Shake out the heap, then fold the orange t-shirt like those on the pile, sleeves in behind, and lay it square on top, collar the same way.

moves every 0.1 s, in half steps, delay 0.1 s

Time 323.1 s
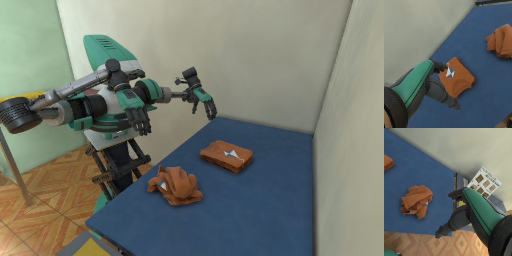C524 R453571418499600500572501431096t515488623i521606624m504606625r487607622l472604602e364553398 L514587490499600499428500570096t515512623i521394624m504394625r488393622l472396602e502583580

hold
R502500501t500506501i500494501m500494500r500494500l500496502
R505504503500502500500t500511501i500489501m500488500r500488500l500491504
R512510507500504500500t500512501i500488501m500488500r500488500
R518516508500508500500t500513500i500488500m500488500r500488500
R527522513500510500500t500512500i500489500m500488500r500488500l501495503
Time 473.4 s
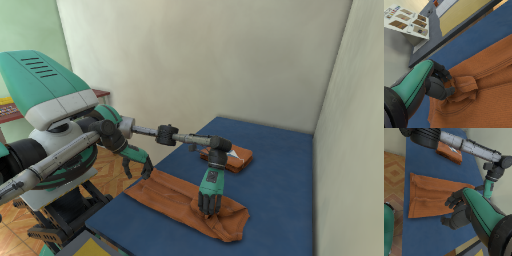C524 R452610398491599495590510543031t515524625i521570626m504570625r488570622l473573609e394575316 L514633381500600500536500593021t515471625i521435626m504436625r488435622l472433609e472603463

L502516505
L499508502
hold
hold
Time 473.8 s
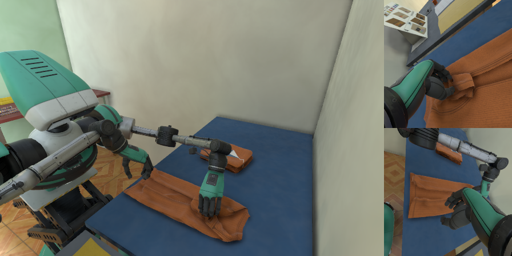C524 R452610398491599495590510543031t515524625i521570626m504570625r488570622l473573609e394575316 L514635382500600500536500593021t515471625i521435626m504436625r488435622l472433609e472604464

hold
L500498500
L500490500t500505500i500495500m500494500r500494500l500494500
L498480504500498500500t500510500i500490500m500489500r500489500l500489500
L494462506500492500500
L490448510500488500500t500506500
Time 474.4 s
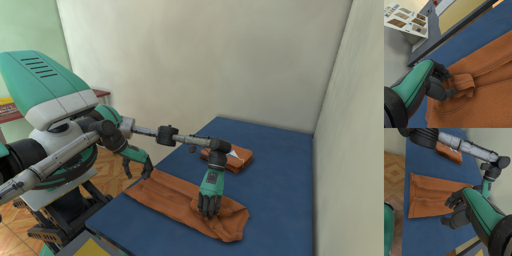C524 R452610398491599495590510543031t515524625i521570626m504570625r488570622l473573609e394575316 L514633382500600500535500594035t515478625i521428626m504428625r488427622l472425609e472604464

L482440515500484500500
L480444523500482500500e501484544
L476448530500478500500
L476452539500478500500
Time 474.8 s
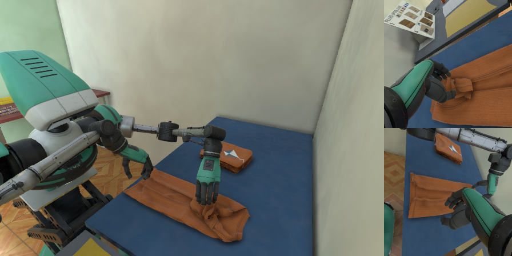C524 R452610398491599496590510543031t515524625i521570626m504570625r488570622l473573609e394575316 L511622386500600500524500597041t515481625i521425626m504425625r488424622l472422609e473601470

L471456548499476502500
L469462556499476502500
L467466560500478500500
L467474560500482500500
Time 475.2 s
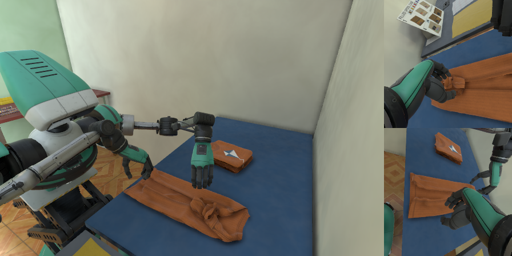C524 R452610398491599496590510543031t515524625i521570626m504570625r488570622l473573609e394575316 L505613397501600500506500600041t515481625i521425626m504425625r488424622l472422609e471600486

L475482546500486500500
L483492532501490503500
L492496514
hold
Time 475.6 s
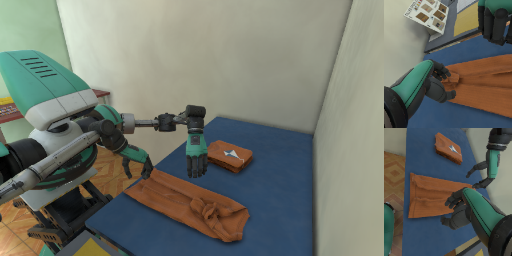C524 R452610398491599496590510543031t515524625i521570626m504570625r488570622l473573609e394575316 L501610405500600500498500600042t515481625i521425626m504425625r488424622l472422609e468599494

hold
hold
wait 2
R499498497 L499500497 B499501500
R498498495 L498500495 B499503500
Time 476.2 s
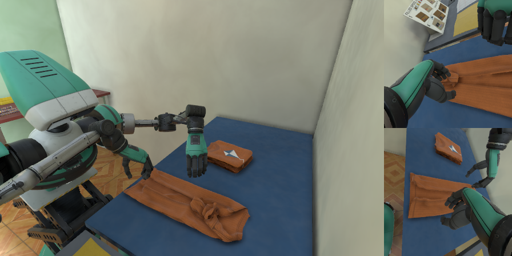C524 R452610398491599495590510543031t515524625i521570626m504570625r488570622l473573609e394575316 L501610404500600500499500600042t515481625i521425626m504425625r488424622l472422609e468599494

R499498490 L499500493 B498504500
R500500488 L500498488 B498505500
R500500484 L500500484 B496507500
R498498483 L499498481 B496508500
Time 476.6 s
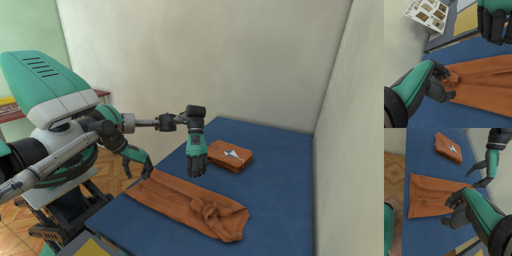C524 R452610398491599496590510543031t515524625i521570626m504570625r488570622l473573609e392576317 L501610404500600500499500600042t515481625i521425626m504425625r488424622l472422609e469599494

R499498481 L499500481 B495509500
R500500479 L499498481 B495510500
R498500474 L498500474 B494512500
R498500474 L498498474 B494513500
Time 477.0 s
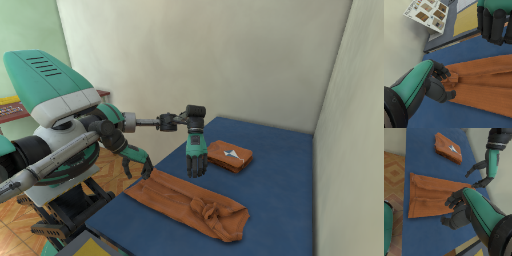C524 R452610398491599496590510543031t515524625i521570626m504570625r488570622l473573609e390577318 L501610404499600500499500600042t515481625i521425626m504425625r488424622l472422609e470600495

R498498471 L499498472 B494513500
R499500470 L499498470 B493514500
R498498467 L498500467 B493515500
R499500465 L498500467 B492515499
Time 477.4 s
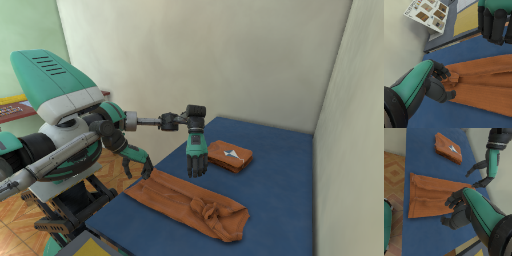C524 R452610398491599496590510543031t515524625i521570626m504570625r488570622l473573609e386578322 L501610404499600500499500600042t515481625i521425626m504425625r488424622l472422609e472599496

R499498468 L499498468 B493516499
R500500463 L500500463e506492473 B492516500
R499498465 L498498462 B492517500
R499500465 L500500466 B492516500
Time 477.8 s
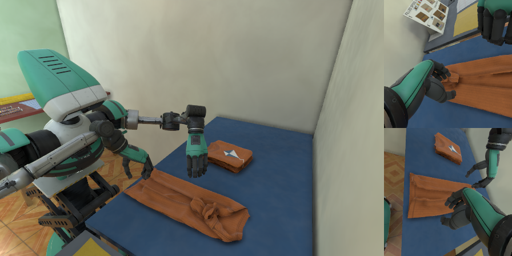C524 R452610398491599496590510543031t515524625i521570626m504570625r488570622l473573609e383579325 L502610404499600500499500600042t515481625i521425626m504425625r488424622l472422609e473599497

R497498464 L497498464 B492516500
R498500462 L499498465 B492516500
R500500463 L499500465 B492516500
R499498468 L498498467 B493516500
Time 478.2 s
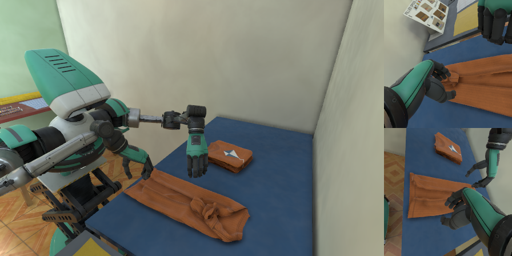C524 R452610398491599496590510543031t515524625i521570626m504570625r488570622l473573609e378581330 L502610404499600500499500600042t515481625i521425626m504425625r488424622l472422609e474598498

R499498470 L499500470 B493515500
R499500470e481496494 L499498470 B493514500
R499500470 L499500470 B493513500
R498498471 L498498471 B493513500
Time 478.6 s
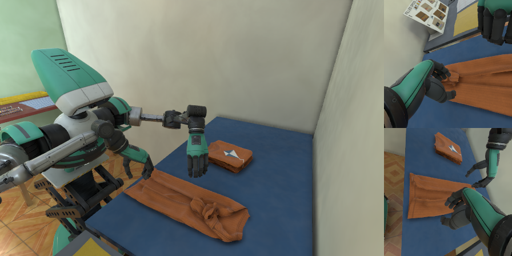C524 R452610398491599496590510543031t515524625i521570626m504570625r488570622l473573609e373581336 L502610405499600500499500600042t515481625i521425626m504425625r488424622l472422609e475596499

R498500474 L498500474 B494512499
R499500477 L501498478 B495511500
R500498479 L500498479 B496509500
R499500481 L499500481 B496508500
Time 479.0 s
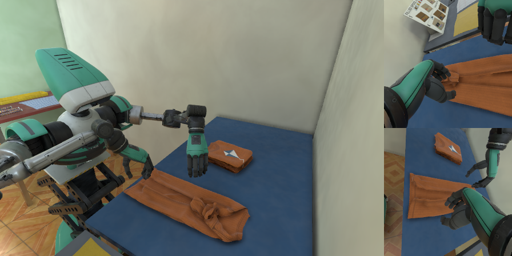C524 R452610398491599496590510543031t515524625i521570626m504570625r488570622l473573609e371582339 L502610405499600500499500600042t515481625i521425626m504425625r488424622l472422609e475596499

R499498486 L497500485 B496507500
R498498487 L498498487499498497500 B497506500
R499498490 L499498493 B498505500
R499500493 L499498493
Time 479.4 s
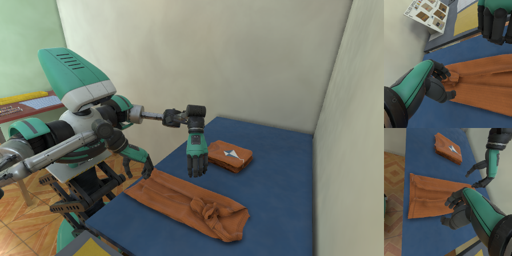C524 R452610398491599496590510543031t515524625i521570626m504570625r488570622l473573609e370583342 L502610405500600500498500600042t515481625i521425626m504425625r488424622l472422609e475595500

hold
L499500497
hold
hold
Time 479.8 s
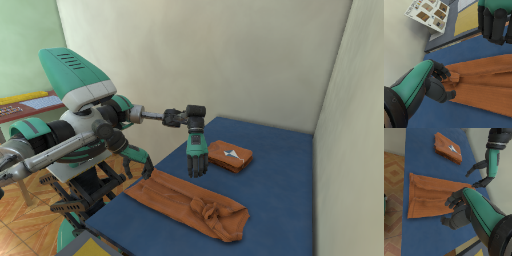C524 R452610398490599496590510543031t515524625i521570626m504570625r488570622l473573609e369583342 L502610404500600500498500600042t515481625i521425626m504425625r488424622l472422609e475595500

Lt500499500i500501500m500501500r500501500l500501500
Rt500496500i500504500m500504500r500504500l500504500 L495500504
R497500501 L491500509
R496500503500502500500 L484498516500498500500
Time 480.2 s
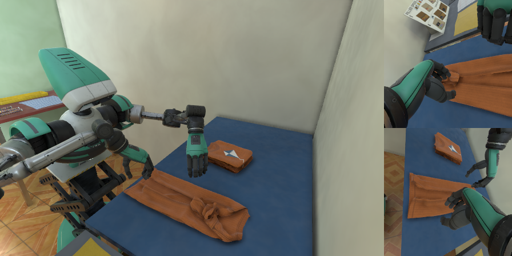C524 R452610398490599496590510543035t515522625i521572626m504572625r488573622l472575609e369583342 L501610405500600500498500600040t515481625i521426626m504425625r488425622l472423609e475595500

R493500505 L477498526502496501500
R492500507501502498500 L468500537502496501500
R489502508501502498500 L461504542502496501500
R486506508501504498500 L455504548502494501500
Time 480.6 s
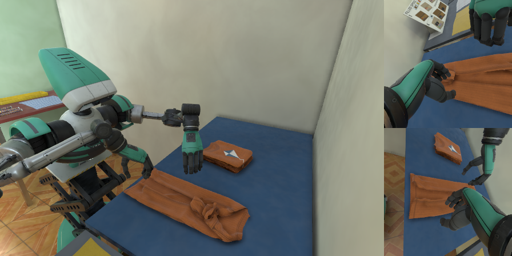C524 R451611399491600496590510542039t515520625i521574626m504574625r488574622l472576609e368583342 L496610411500600500496500600040t515480625i521426626m504426625r488425622l472423609e476597506

R485508510501504498500 L451504553502492501500
R484510512501504498500 L448508553504492502500
R484512512501504498500 L449510552504494502500
R483516511501504498500 L451510548504494502500
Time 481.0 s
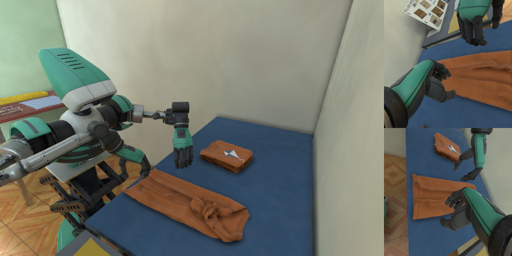C524 R448613401492600497592508539039t515520625i521574626m504574625r488574622l472576609e366584341 L486612422500600502490498600040t515480625i521426626m504426625r488425622l472423609e474600520

R483516511501504498500 L452512546502494501500e489500553
R483518511501504498500 L453514545503494499500
R484518512501504498500 L455514544504492500500
R483520511501504498500 L456514542504492502500
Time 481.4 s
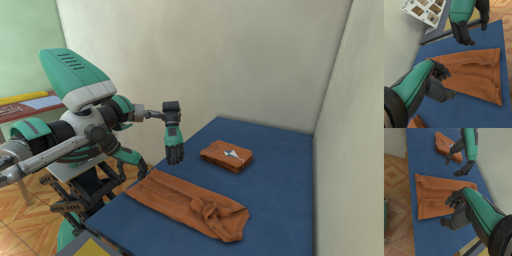C524 R445616403494600498593507537039t515520625i521574626m504574625r488574622l472576609e363585340 L476615432500600503486497599040t515480625i521426626m504426625r488425622l472423609e472601531

R483520511501506498500 L457518540504492502500
R482522513502506496500 L458520539502494501500
R482524513500506496500 L459524537500494500500
R481532510500506496500 L461532533497492501500
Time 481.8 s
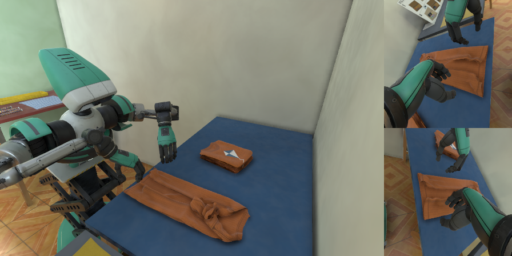C524 R441621406496600499594504533039t515520625i521574626m504574625r488574622l472576609e360587340 L468619440500600504481496598040t515480625i521426626m504426625r488425622l472423609e468601540

R480536512502506496500 L462542532496492500500
R483538511502506496500 L465546526496492500500
R485536510502506496500 L468546521496492500500
R486534508502504496500 L476540514
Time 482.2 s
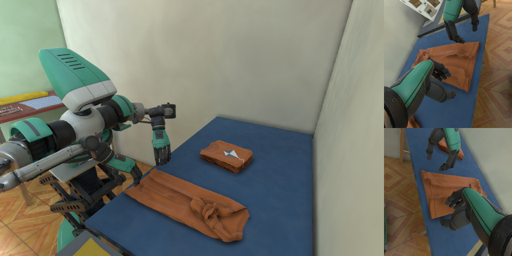C524 R438628408498600500596502529039t515520625i521574626m504574625r488574622l472576609e357590339 L461627445500600501475499597040t515480625i521426626m504426625r488425622l472423609e462602550

R488526505 L483534511498496499500
R492518502499502497500 L487522507
R496510503 L490514506
R498504504
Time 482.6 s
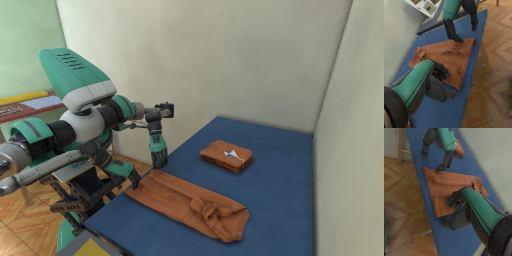C524 R436632409500600500596500528039t515520625i521574626m504574625r488574622l472576609e355591339 L458632446500600500473500596040t515480625i521426626m504426625r488425622l472423609e460602553

hold
hold
hold
R501502498 L501502498
R504506497e500496500 L504506497
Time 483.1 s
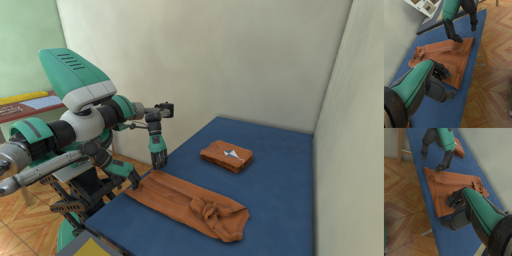C524 R436633409500600500596500527039t515520625i521574626m504574625r488574622l472576609e355592339 L458633447500600500473500596040t515480625i521426626m504426625r488425622l472423609e460602553

R506512497 L505512496
R508516498 L507516495
R505518498 L505518496500498500500
R503518499 L501520498
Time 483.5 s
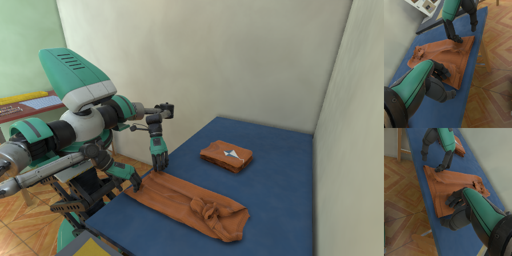C524 R437635408500600500596500527039t515520625i521574626m504574625r488574622l472576609e356592339 L459635446500600500473500596040t515480625i521426626m504426625r488425622l472423609e460603553

R500520500 L500520500
R499520502 L499520502
R499516502 L500516500
R500510500 L500510500
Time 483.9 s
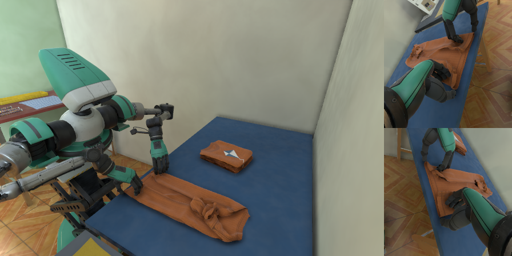C524 R438639409500600500596500527039t515520625i521574626m504574625r488574622l472576609e356594339 L459639446500600500473500596039t515480625i521427626m504426625r488425622l472423609e459604553

L499510502i500499500
Rm500501500
hold
hold
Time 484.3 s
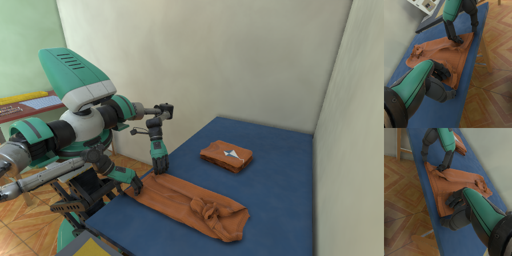C524 R438640409501600500596499527039t515520625i521574625m504574625r488574622l472576609e355594339 L459639446501600499472501596039t515481625i521427625m504426625r488425622l472423609e459604554

hold
Lm501499501
Rt500505500i500496500m500497501r500496500l500497500 L500508500t500496500i500503501m500503501r500504500l500504500
R502504501i500495500m500496501r500495500l500496500 L501508498t500495500i500504500m500504500r500505500l500505500
Rt500505500i500495500m500495500r500495500l500495500 L501508498t500495500i500505500m500505500r500505500l500505500
R504506500t500505500i500494500m500495500r500495500l500495500 L501508498t500495500i500506500m500505500r500505500l500505500
Rt500505500i500494500m500495500r500495500l500495500 L501508498t500495500m500505500r500505500l500505500
